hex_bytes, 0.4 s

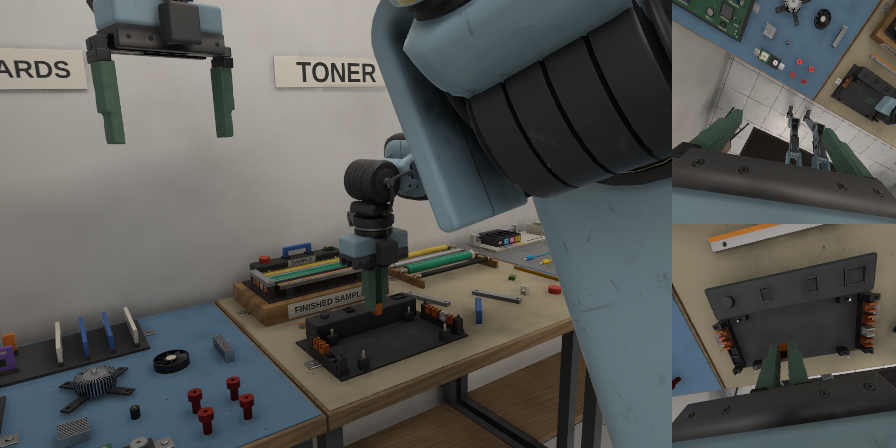R 53 302 771, 0 100 0, 84 0 54, 11. L -166 -2 500, 0 100 0, 69 0 73, 110. Base. Camera 384, -1 21 98, 100 5 0

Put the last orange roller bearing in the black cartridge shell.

6C43BA8877F97F8887FF4800800800800800800000800800800
